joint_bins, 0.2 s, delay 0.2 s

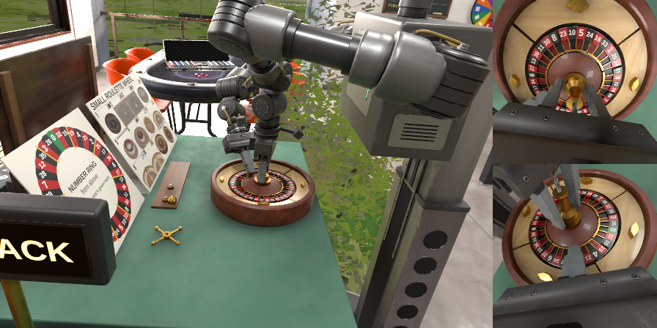R joints 73 38 -102 107 -44 20 37, 382 -95 58, -37 64 -67, 87 49 0, 0. L joints 101 -13 -119 113 -57 -1 -157, 345 -30 82, 0 0 -100, 17 98 0, 45. Torso joints 752. Base. Camera 387 861 557, 1 -89 -45, -100 -4 6

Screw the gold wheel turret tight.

128 128 128 128 128 128 128 0 122 131 134 128 119 123 212 105 129 128 128 128
